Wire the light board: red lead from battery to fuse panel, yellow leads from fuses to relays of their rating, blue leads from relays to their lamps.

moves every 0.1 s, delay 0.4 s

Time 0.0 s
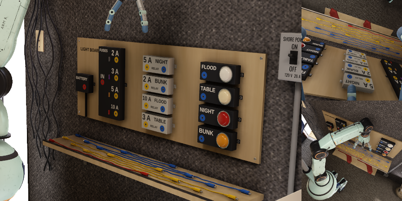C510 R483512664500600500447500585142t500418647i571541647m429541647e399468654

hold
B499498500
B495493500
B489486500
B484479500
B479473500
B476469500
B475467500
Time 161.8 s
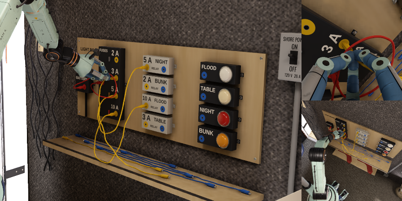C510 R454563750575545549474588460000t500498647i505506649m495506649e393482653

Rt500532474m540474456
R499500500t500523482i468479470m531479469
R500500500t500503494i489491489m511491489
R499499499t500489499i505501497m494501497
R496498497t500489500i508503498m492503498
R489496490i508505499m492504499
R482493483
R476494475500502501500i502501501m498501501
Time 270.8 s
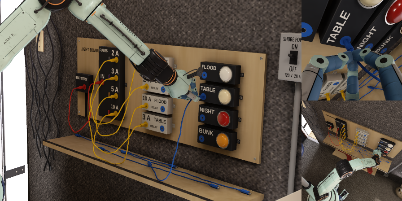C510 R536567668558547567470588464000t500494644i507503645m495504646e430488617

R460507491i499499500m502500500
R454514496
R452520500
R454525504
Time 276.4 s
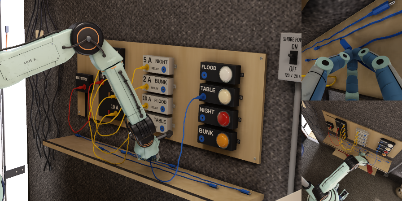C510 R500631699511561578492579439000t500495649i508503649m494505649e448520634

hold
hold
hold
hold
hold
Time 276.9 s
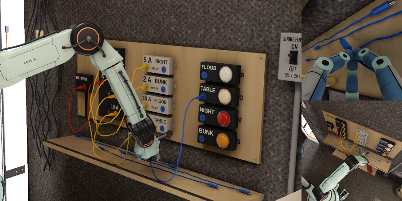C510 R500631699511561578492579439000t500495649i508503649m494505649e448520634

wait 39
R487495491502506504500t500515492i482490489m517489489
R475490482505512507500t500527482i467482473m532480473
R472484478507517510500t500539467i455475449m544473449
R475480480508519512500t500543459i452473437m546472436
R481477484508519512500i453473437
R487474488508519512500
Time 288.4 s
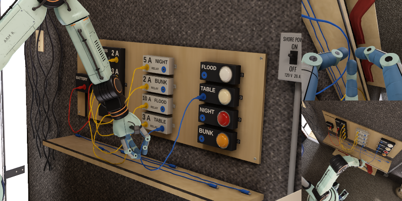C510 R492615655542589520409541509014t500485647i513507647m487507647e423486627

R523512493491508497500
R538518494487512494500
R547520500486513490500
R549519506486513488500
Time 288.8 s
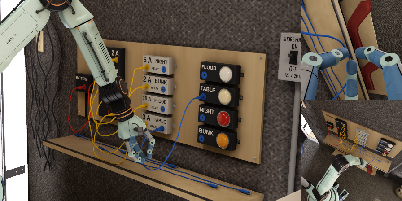C510 R496618652541590511409540512014t500485647i513507647m487507647e426488628

R548517513489512485500
R546516518491510483500
R542514522494508483500
R537511523497507484500
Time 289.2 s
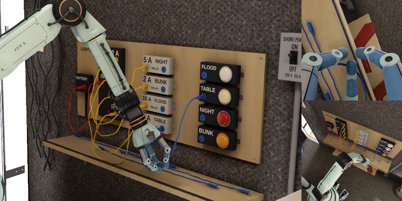C510 R513625650550586487417552519014t500485647i513507647m487507647e434499635

R529508521499505486500
R521506518500502489500
R512503511500501493500
R505501504
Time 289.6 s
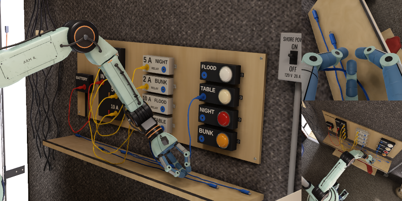C510 R532631658564571470433571524014t500485647i513507647m487507647e442519646

hold
hold
R507503497
R514506494
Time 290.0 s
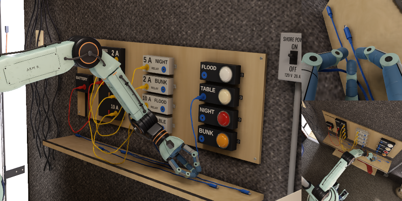C510 R540633664572561467444579526014t500485647i513507647m487507647e444532651

R518507492500499501500
R517507493
R513508494
R508510496m500501499
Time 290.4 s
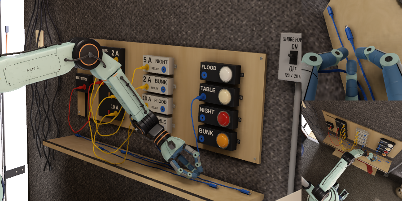C510 R542634663572561467444579526014t500485647i513507647m487507647e445533651

R505510498
R503509498m499503500
R502507497
R502506497m499505501
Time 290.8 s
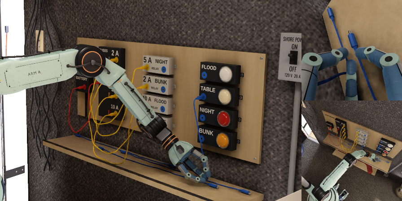C510 R548637661572562468443578525013t500485647i513507647m487506647e448539649

hold
Rm500505502
Rt500505500i496498500m503503502
R502507497m503501501
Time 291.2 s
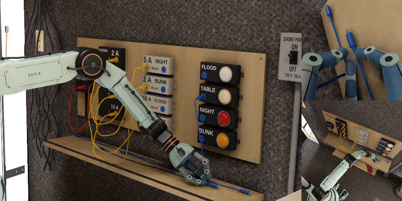C510 R548638661572562469443578526013t500485647i513507647m487505645e448541648

R502510497t500505500i496498500m504500501
Rt500505500i495497500m505500501
Rt500505500m504501501
Rt500506500i495497500m505501501
Rt500507499i495497499m506501500
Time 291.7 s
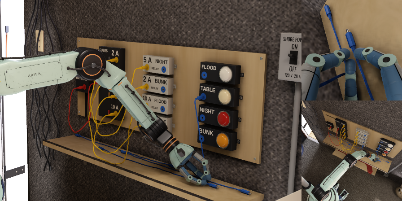C510 R548639661572562469443578526007t500489647i510506647m489503646e449541648

Rt500508499i494496499m507500500
Ri493496499m508500499
R503501496m509499498
R502494496t500510495i491494495m510498495
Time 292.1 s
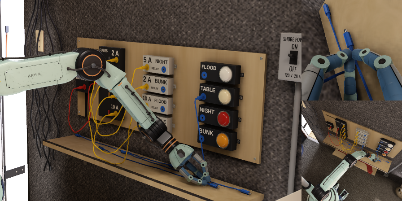C510 R548639661572562470443578526001t500492648i507504648m491501647e449542648

R496485496t500513493i488492492m514495492
R490478496
R491483498m513494493
Rm513494493
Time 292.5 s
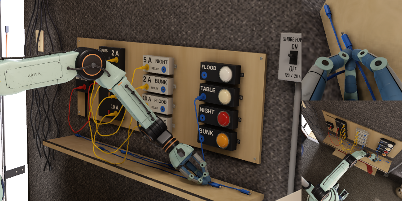C510 R548638661572562469443578526000t500493650i505505650m492502649e449541648

R499500501
hold
hold
hold
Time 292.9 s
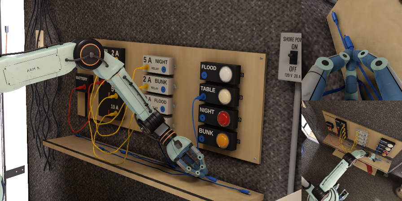C510 R545631659572562468444579525000t500495649i505505649m492503649e447533648

hold
hold
hold
hold
hold
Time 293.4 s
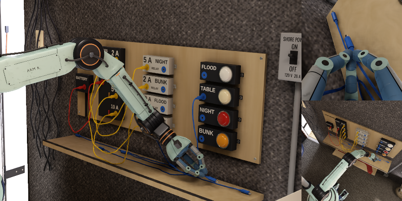C510 R545632660572562468444579525000t500495649i505505649m492503649e447533648

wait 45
R493492485499497504500
R486482470499494509500t500521487i476484481m525487482
R486470463501490510500t500534475i462476461m539479462
R489462464504487510500t500544459i454471436m548474437
R492455467505483508500t500543459
R494451471506481506500
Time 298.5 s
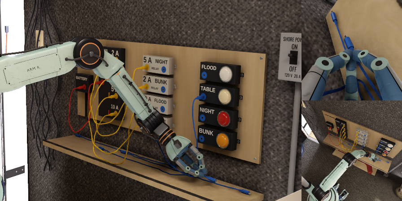C510 R544631658571563469441577524000t500495649i505505649m492503649e446530647

R496450475507479503500
R497448478507477500500i455471436
R497449480507476498500
R499449483506476495500
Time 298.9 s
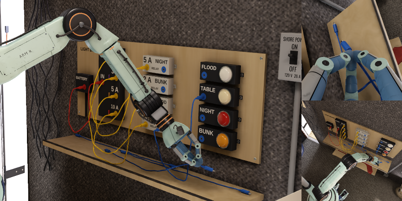C510 R539615643567573485428568513000t500497648i504505649m493503648e442507632

R500448486505476491500
R500447488505476489500
R500446491504477488500
R500447495503478487500
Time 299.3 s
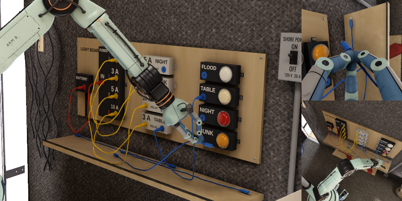C510 R538593634566574514426567495000t500497647i504505649m493503648e432490617

R499447501502479486500
R496449506501481486500
R493461514501486490500
R489474521501491494500
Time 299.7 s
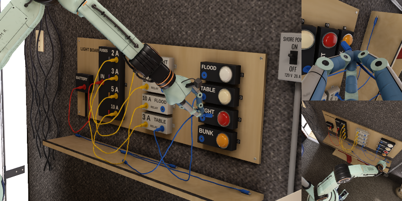C510 R538570629566562542442578476000t500497647i504505649m493503648e425483608

R483487533501492498500
R479497542501492501500
R484505545501492502500
R493508542501492502500
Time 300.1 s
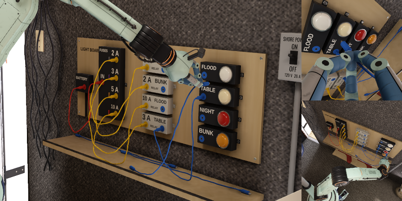C510 R535549632563549560466587465000t500497647i504505649m493503648e420479605

R503508535501494501500
R510505525501495499500
R508502513
hold
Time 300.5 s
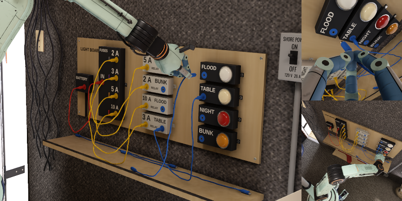C510 R527546649556548568471588462000t500497647i504505649m493503648e416477609

hold
hold
R500500500
hold
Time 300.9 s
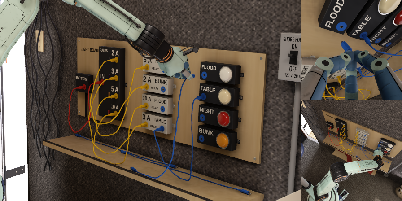C510 R530548660551547572474588461000t500497647i504505649m493503648e420480612

hold
hold
hold
hold
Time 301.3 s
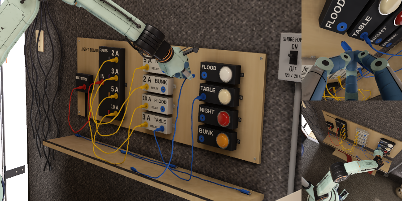C510 R529548660551547572474588461000t500497647i504505649m493503648e420480612

hold
hold
hold
hold
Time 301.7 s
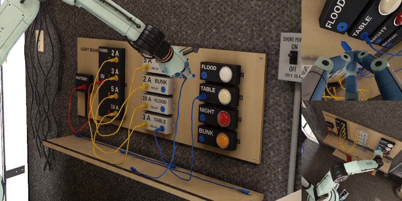C510 R529548660551547572474588461000t500497647i504505649m493503648e420480612

hold
hold
hold
hold
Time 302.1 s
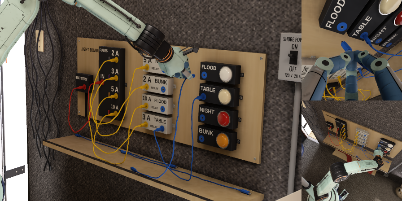C510 R529548660551547572474588461000t500497647i504505649m493503648e420480612

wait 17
R502500502500506500500
R503499504500512500500
R502499506500514500500
R502499506500514500500
R502499505500514500500
R503499505500513500500
R504499505499508500500
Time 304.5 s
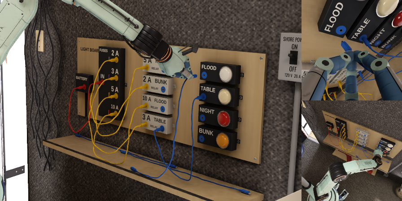C510 R530548661557547568470588464000t500497647i504505649m493503648e418479613

R505500506
R504500504
R503500503
R502500502
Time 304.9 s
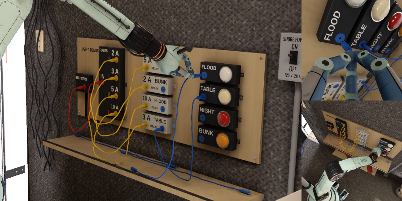C510 R532548663569547555464588471000t500497647i504505649m493503648e414477616

R502500502
hold
R501500502t500541461
hold
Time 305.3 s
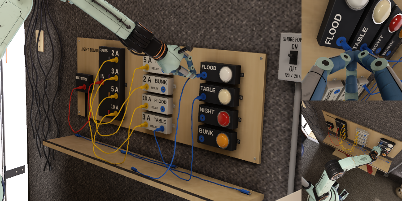C510 R534547665570547553463588471000t500497647i504505649m493503648e415477617

hold
hold
hold
hold
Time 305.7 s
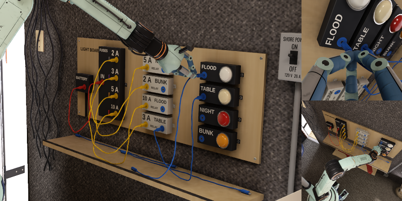C510 R534547665570547553463588471000t500497647i504506649m493503648e415478617

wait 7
R504500503
R507499506
R508499508
R508499508
R509500508t500539465i457471443m546474444
R509500508501500500500t500538466i457471444m545474445
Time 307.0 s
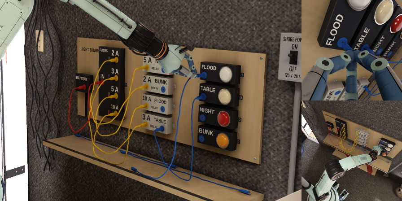C510 R535547666570547553463588471000t500497647i504506649m493504648e415478617

Rt500537467i458472446m545474447
Ri457471446
R502501502t500538466i457471444m545474445
R498502499i457471443m546473444
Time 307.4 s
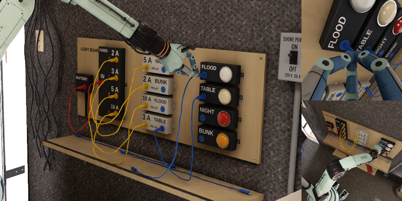C510 R536547667570548553463588471000t500498647i504506649m493504648e417479618

R498502498
R498501498t500539465i456471442m546474443
R498500498t500540463i456471440m546474441
Ri456471439m547474440
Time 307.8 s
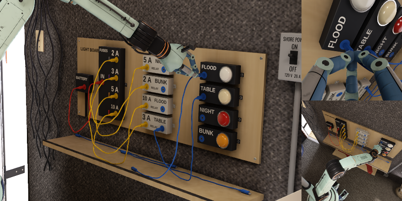C510 R536547667570548553462588471000t500498647i504506649m493504648e417479618

Rt500541462i455471438m547473439
Rt500541461i455471436m547473437
hold
hold
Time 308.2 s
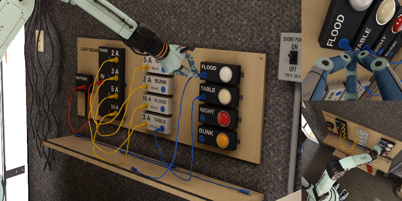C510 R535547666570547553463588471000t500497647i504505649m493503648e416478618

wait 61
R500499499m547474438
R501499500t500534470i460474450m542476451
R499499499t500513488i480485480m522487480
R497499497t500492498i504499496m499501496
R490497490t500489499i510503498m494505498
R482494482i511504500m493506500
R473495477t500494501i507503501m495504501
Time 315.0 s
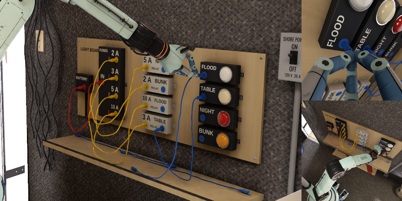C510 R535547666570547553463588471000t500497647i504506649m493504648e416478618

R466501474
R461508475
R457515477
R456523483
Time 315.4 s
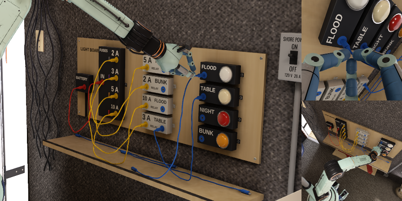C510 R531546662570547553463588471009t500487646i510506646m489506646e412476616

R458529488499498501500
R462535494499494502500
R465540498498490503500
R470542503498487503500
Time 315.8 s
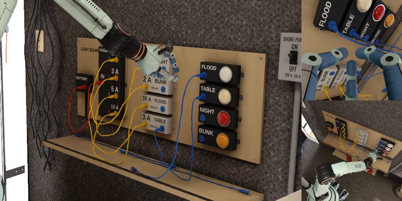C510 R515549651571547553463588472014t500485646i513508646m487507646e400470612

R474544506497485504500
R478546508497483505500
R481547510497481505500
R484548512497480505500
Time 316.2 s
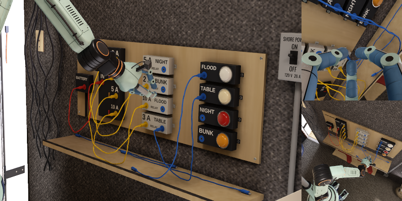C510 R498563648566549558464587467014t500485646i513508646m487507646e399469611

R487548514497479505500
R490548517496479504500
R493549519496479504500
R497548520497480505500
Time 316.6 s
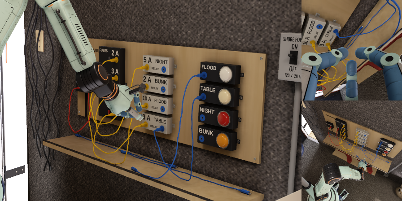C510 R488583652547555569469584455014t500485646i513508646m487508646e413475611

R501546522497481505500
R506545525497482504500
R511543527497484503500
R515536527497487503500
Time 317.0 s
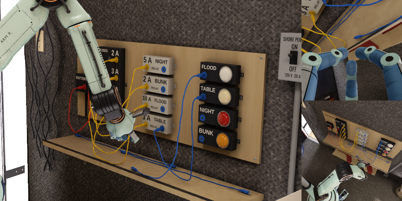C510 R482604659520561577480579442014t500485646i513508646m487508646e431489613

R518527526498489502500
R518518523499492501500
R516511518499495501500
R510505510
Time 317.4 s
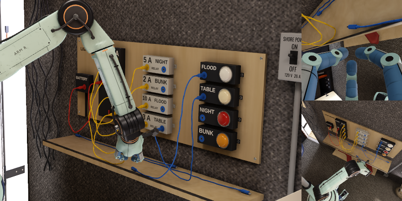C510 R484624670495565576492575435014t500485646i513508646m487508646e446507619

hold
hold
hold
R499502507
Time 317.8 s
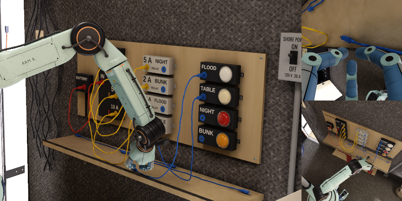C510 R491633679483566573498574432014t500485646i513508646m487508646e452521625

R497505514
R495506517
R495506516
R497508512
